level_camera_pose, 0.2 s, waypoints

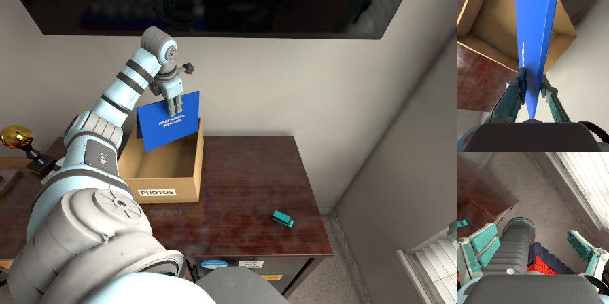R 525 445 150, 0 100 0, 71 0 -70, 120. L -182 381 585, -12 92 37, -63 -36 68, 23. Camera 711, 0 71 70, 100 0 0
R631611287500600500571500430120 L454595396488592537437464568023

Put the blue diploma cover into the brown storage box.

L449594398483591537433462564000
